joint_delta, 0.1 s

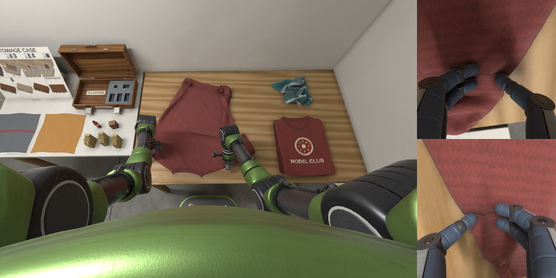R joints -20 5 62 10 -104 15, 367 -98 18, 3 0 -100, 100 8 3, 25, tips 0 -22 145, 12 19 146, -12 20 146. L joints 8 12 52 -16 -100 -24, 422 301 18, 2 -1 -100, -95 31 -2, 23, tips 0 21 145, 12 -19 146, -12 -20 146. Torso joints 841. Base. Head 0 68. Camera 89 0 1021, 38 0 -93, 0 -100 0

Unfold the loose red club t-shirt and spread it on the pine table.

R502509487497505497494t500503501i500496501m500496501 L496512481502505505492t500495500i500505500m500504500
